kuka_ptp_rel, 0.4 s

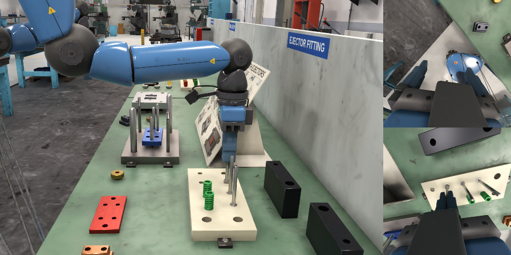R joints 22 13 82 0 -94 15, 484 -377 93, 0 0 -100, -60 -80 0, 7. L joints 20 2 111 0 -113 -20, 417 335 182, 0 0 -100, 0 -100 0, 94. Torso joints 832. Base. Camera -37 -916 398, 58 76 -31, 80 -60 2

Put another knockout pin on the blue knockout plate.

R: PTP_REL {A1 -5.84, A2 1.81, A3 6.84, A4 -0.04, A5 -8.69, A6 5.80}
R: GRIP(0.0)
L: PTP_REL {A1 0.02, A2 0.10, A3 -0.18, A4 0.01, A5 0.04, A6 -0.02}
